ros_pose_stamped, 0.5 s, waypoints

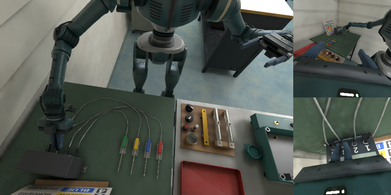R 635 -432 51, 66 -6 -75, 9 100 -1, 11. L 304 332 319, 40 -90 -18, -92 -38 -12, 110. Base. Camera 747 -89 675, -52 2 -86, -5 100 6
right_pose: {position: {x: 0.6346, y: -0.4317, z: 0.0506}, orientation: {x: 0.039, y: 0.935, z: -0.017, w: 0.351}}
right_gripper: {position: 0.0109}
left_pose: {position: {x: 0.3038, y: 0.3323, z: 0.3186}, orientation: {x: 0.618, y: -0.457, z: 0.556, w: 0.317}}
left_gripper: {position: 0.1100}
base: {forward: 0.0000, left: 0.0000, turn_left: 0.000}

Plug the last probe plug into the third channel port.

right_pose: {position: {x: 0.6483, y: -0.4331, z: 0.0503}, orientation: {x: 0.039, y: 0.935, z: -0.018, w: 0.351}}
right_gripper: {position: 0.0000}
base: {forward: -0.0001, left: 0.0000, turn_left: 0.000}
